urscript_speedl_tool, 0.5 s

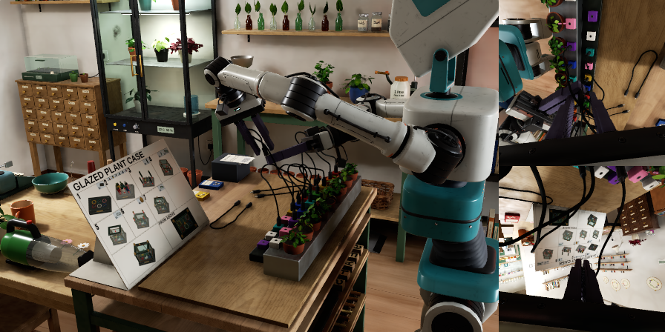R 48 478 1406, -94 25 -25, 16 -32 -93, 3. L 28 445 1415, 44 87 22, -89 39 24, 32. Base. Camera 721, -1 33 94, 100 3 0

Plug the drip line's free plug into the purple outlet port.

speedl(in_tool([0.000, 0.000, 0.000, 0.00, 0.00, 0.00]), a=5) # right
rq_move(255) # right
speedl(in_tool([0.000, 0.000, 0.000, 0.00, 0.00, 0.00]), a=5) # left
rq_move(255) # left
set_base([0.000, 0.000, 0.000])
